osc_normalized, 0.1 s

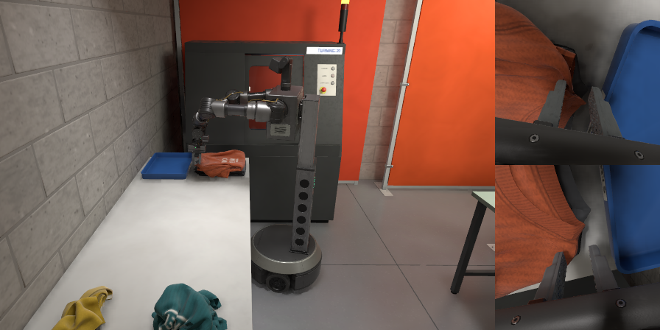R 655 -53 91, 7 2 -100, 97 24 7, 30. L 602 152 89, 7 2 -100, 97 25 7, 30. Base. Camera -221 2066 934, 22 -90 -39, -97 -24 1

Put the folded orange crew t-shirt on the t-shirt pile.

[0.013, 0.003, 0.025, 0.001, -0.007, -0.001, 0.46, 0.011, 0.003, 0.028, 0.001, -0.013, 0.000, 0.45, 0.000, 0.000, 0.000]
